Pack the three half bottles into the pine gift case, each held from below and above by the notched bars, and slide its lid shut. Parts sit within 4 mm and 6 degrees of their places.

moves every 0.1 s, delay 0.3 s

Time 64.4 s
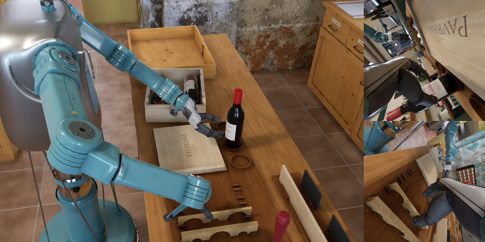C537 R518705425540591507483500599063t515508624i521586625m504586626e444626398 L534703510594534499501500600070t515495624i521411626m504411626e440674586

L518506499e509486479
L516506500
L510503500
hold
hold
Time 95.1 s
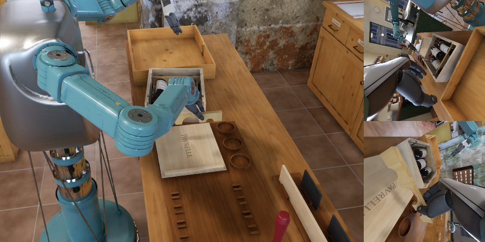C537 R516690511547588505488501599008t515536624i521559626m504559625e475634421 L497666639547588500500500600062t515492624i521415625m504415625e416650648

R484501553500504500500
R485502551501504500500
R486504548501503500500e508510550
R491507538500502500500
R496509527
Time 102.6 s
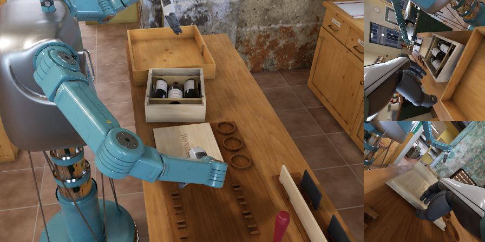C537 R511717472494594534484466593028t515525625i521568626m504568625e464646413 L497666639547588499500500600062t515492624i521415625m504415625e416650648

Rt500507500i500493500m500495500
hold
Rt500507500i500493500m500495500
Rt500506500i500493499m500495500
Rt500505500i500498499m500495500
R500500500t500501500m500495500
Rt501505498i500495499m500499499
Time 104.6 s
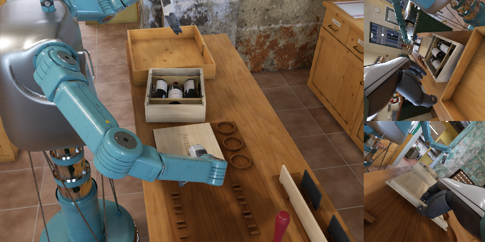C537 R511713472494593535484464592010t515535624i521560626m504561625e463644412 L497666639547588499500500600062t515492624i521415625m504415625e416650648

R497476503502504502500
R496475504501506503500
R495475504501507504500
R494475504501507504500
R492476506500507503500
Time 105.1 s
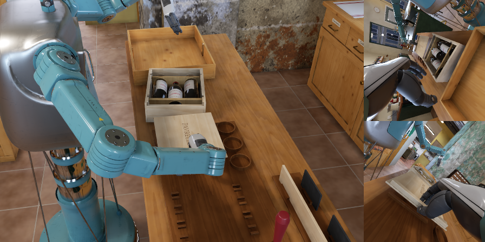C537 R510702472494592538488462592010t515535624i521560626m504561625e460639408 L497666639547588499500500600062t515492624i521415625m504415625e416650648

R489482509500505502500
R485490512501503502500
R483497513
R483501513
R483503514
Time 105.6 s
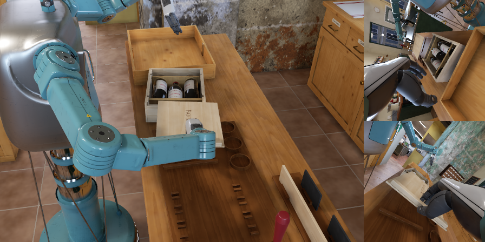C537 R506690476494592538501462593010t515535624i521560626m504561625e454632403 L497666639547588499500500600062t515492624i521415625m504415625e416650648

R483504514
R483504513t502517494i499486495m500493497
R485503512
R491501507
hold
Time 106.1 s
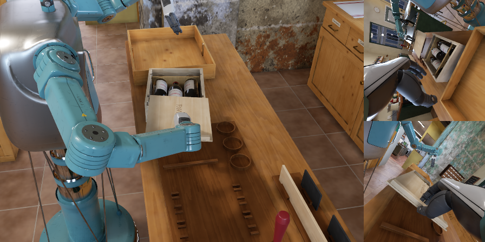C537 R498690482493592538503462592010t515535624i521560626m504561625e451631401 L497666639547588499500500600062t515492624i521415625m504415625e416650648

R499499500
hold
R500501500
R500506500500499501500
R499510501
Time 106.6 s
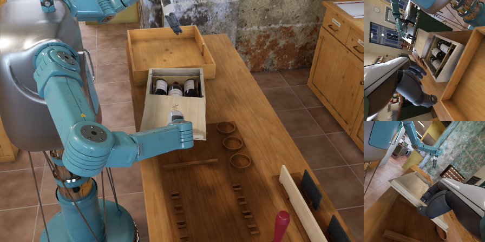C537 R493691486493592538503462592010t515535624i520560626m503561625e450631401 L497666639547588499500500600062t515492624i521415625m504415625e416650648

R501512501500499501500
R503511500
R506507500500500500500t501516495i500485495m501493497
R507503500
R505503500500500498500
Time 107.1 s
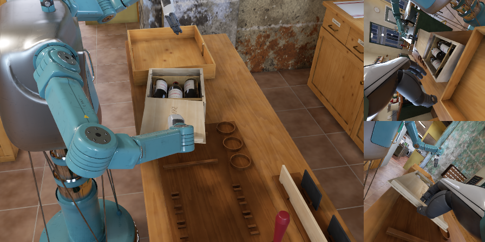C537 R493695486491592538502462593010t515535624i520560626m503561625e451633402 L497666639547588499500500600062t515492624i521415625m504415625e416650648

R501506500501500497500
R499507499501500496500e500499500
R499507499501500496500e500499500
R500506500501500496500
R499507500501499497500
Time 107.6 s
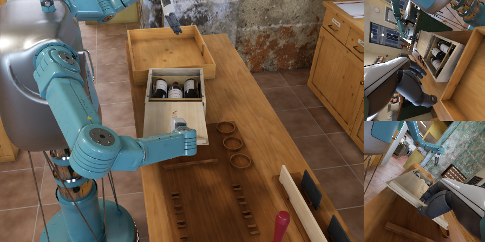C537 R495699486494592538501462593010t514535624i521559626m504561625e453635403 L497666639547588499500500600062t515492624i521415625m504415625e416650648

R499504500
hold
hold
Rt502518494i499487495
hold
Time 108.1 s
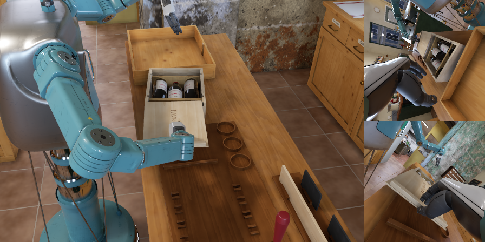C537 R495701486498592539498461592010t514534624i521559626m504560625e453635403 L497666639547588499500500600062t515492624i521415625m504415625e416650648

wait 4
R500493500
R500487500
R500484500
R500483500
R500483500
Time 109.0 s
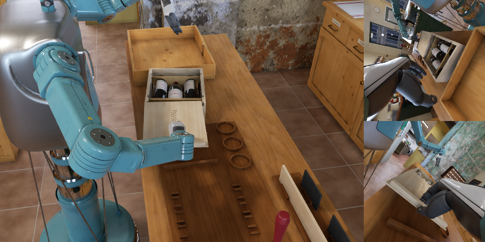C537 R495701486498592539498461592010t514534624i521559626m504560625e453634402 L497666639547588499500500600062t515492624i521415625m504415625e416650648

R500485500501500500500
R500491500t504518494
hold
hold
hold
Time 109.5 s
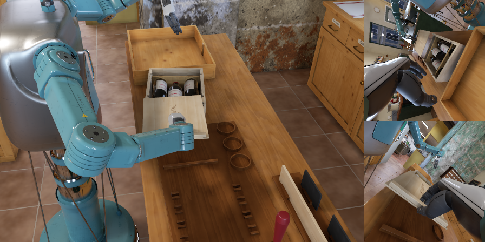C537 R495693486498592538498462592010t514534624i521559626m504561625e451631401 L497666639547588499500500600062t515492624i521415625m504415625e416650648

R498501501499503504500
R495502502498505507500
R495505502497504506500
R497507502498503505500
R499509501
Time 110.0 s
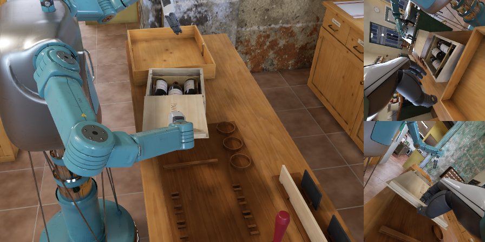C537 R495692486497592538501462592010t514534624i521559626m504560625e450631401 L497666639547588499500500600062t515492624i521415625m504415625e416650648

R502509500
R506506500
R508503500
R505503500501500498500
R502505500501500497500
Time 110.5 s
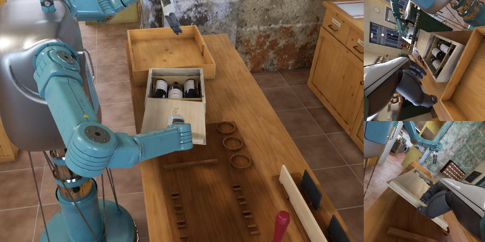C537 R493696487492593535508465593010t514534624i521559626m504560625e451632402 L497666639547588499500500600062t515492624i521415625m504415625e416650648

R499507499501500496500
R499508500501500496500
R499507500501500497500
R499506500501500497500
R499504500
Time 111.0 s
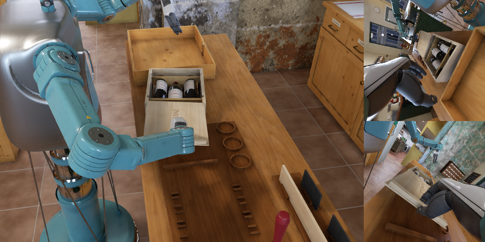C537 R495699487495593536506464593010t514534624i521559626m504561625e452634402 L496666639547588499500500600062t515492624i521415625m504415625e416650648

hold
R500500500
hold
R500500500
R497501502500501500500
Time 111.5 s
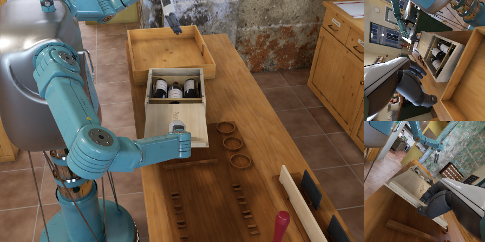C537 R495701487499593537504463593010t514534624i521559626m504561625e452634402 L497666639547588499500500600062t515492624i521415625m504415625e416650648

R495503505
R496502508501501500500
R499500513501501500500
R500500520
R500500526e515505510
R500499532e518507513
R500499536e519510515
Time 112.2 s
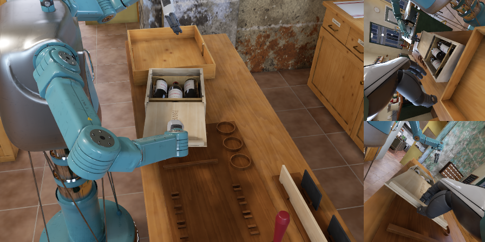C537 R494702490499593537506463593010t514534624i521559626m504561625e453635403 L496666639547588499500500600062t515492624i521415625m504415625e416650648

R499500538e522509518
R500499538e523506520
R500499538
R500500537
R500499537
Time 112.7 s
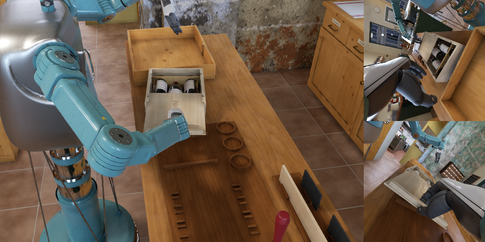C537 R494703507499593537506463593010t514534624i521559626m504560625e462640410 L496666639547588500500500600062t515492624i521415625m504415625e416650648

R500499538
R500499538
R500499537e526489535
R500499535e520495531
R500499531e513504527
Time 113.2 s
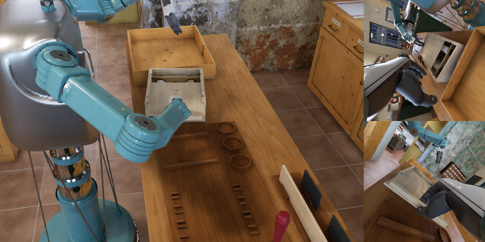C537 R494702527500593537506463593010t514534624i521559626m504560625e476641424 L497666639547588500500500600062t515492624i521415625m504415625e416650648

R500500524e507509519
R500499517e504508513
R500499514e502508510
R500500512e502506510
R500500508
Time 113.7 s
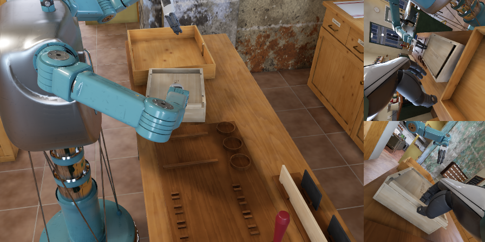C537 R494702545499593537506463593010t514534624i521559626m504560625e485640439 L497666639547588500500500600062t515492624i521415625m504415625e416650648

hold
hold
Rt505518494
R499499501500500500500t504514496i500491497m500495498
Rt501505499i500497499m500498499
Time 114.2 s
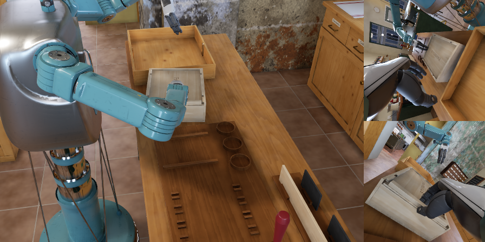C537 R494702550500593537506463593010t514534624i521558626m504560625e486642442 L497666639547588500500500600062t515492624i521415625m504415625e416650648

R499499500t500499500i500501500m500501500
R499499500t500499500i500502500m500502500
R500498500t500499500i500502500m500502500
Rt500499500i500502500m500503500
Rt501495499i500506500m500506500
Rt501494499i500507500m500505500
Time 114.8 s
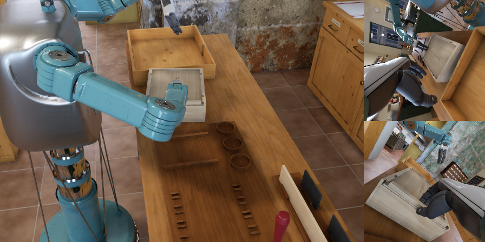C537 R494702550500593537506464593014t514532625i521560626m504561625e486643442 L497666639547588499500500600062t515492624i521415625m504415625e416650648

Ri500505500m500503500
R500500499t501498500
R500492495
R500482490
R500474482t500501500
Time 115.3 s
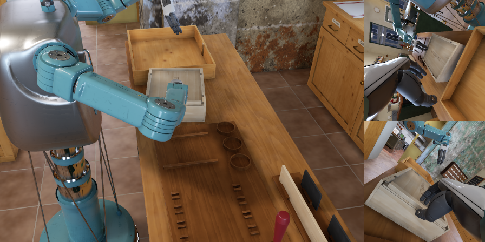C537 R494702550500593537506463593026t514526624i521567626m504567625e486642442 L496666639547588499500500600062t515492624i521415625m504415625e416650648

R500470473
R500469466
R499470464
R499475468
R500480475
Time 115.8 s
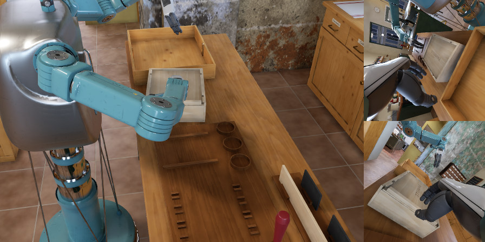C537 R494693544500593537506463593027t515526624i521567626m504567625e484635434 L497666639547588499500501600062t515492624i521415625m504415625e416650648

R500489486
R500496495
hold
hold
hold
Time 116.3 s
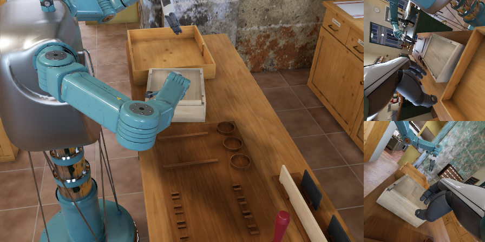C537 R494680527500593537506463593026t515526624i521567626m504567625e475630420 L496666639547588499500501600062t515492624i521415625m504415625e416650648

hold
hold
hold
hold
hold
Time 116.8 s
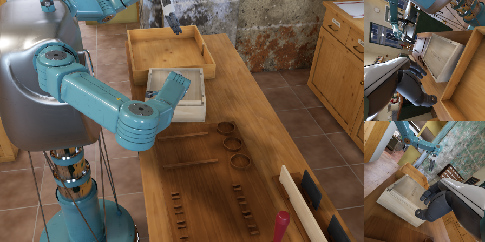C537 R494680527500593537506463593026t515526624i521567626m504567625e475630420 L496666639547588499500500600062t515492624i521415625m504415625e416650648

hold
hold
hold
hold
hold
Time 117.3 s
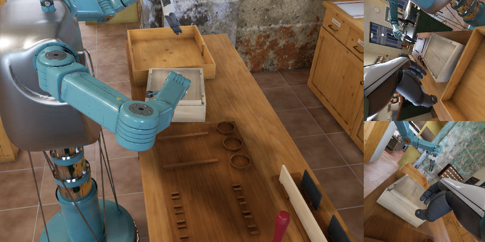C537 R494680527500593537506463593026t515526624i521567626m504567625e475630420 L497666639547588499500500600062t515492624i521415625m504415625e416650648

done
